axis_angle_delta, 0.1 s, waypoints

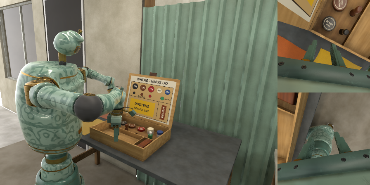R 385 -134 160, 1 0 -100, 5 -100 0, 53. L 313 371 144, 26 -10 -96, -33 -94 1, 36. Base. Camera 496 -987 599, -1 97 -23, 100 2 4

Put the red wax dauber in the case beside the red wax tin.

right position: 0.0 0.0 0.0; rotation: -0.71 -0.70 0.04 0.1
left position: -2.4 3.8 0.0; rotation: 0.07 0.21 0.97 7.1; gripper: 4.1
base: 0.0 0.0 0.0
